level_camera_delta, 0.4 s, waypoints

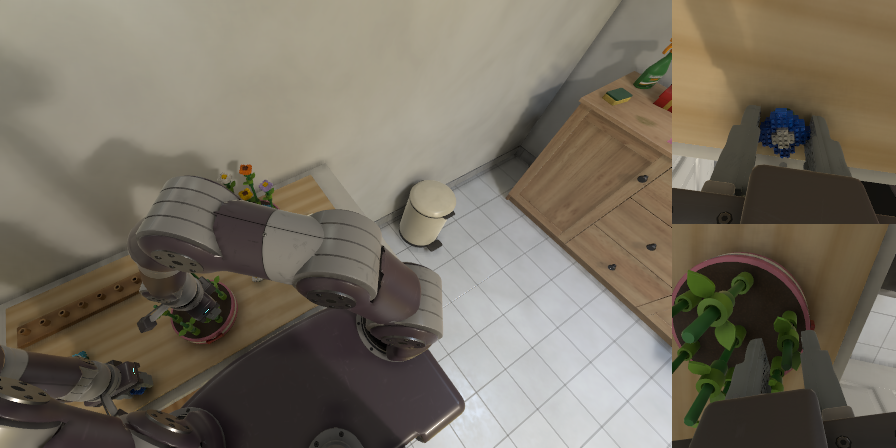R -308 731 209, -2 100 6, 80 5 -60, 28. L -489 846 47, 0 100 0, 86 0 51, 37. Base. Camera 877, 0 85 52, 100 0 0

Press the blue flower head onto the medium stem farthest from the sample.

R505418521503489496500 L500493500500500500463 B500500500
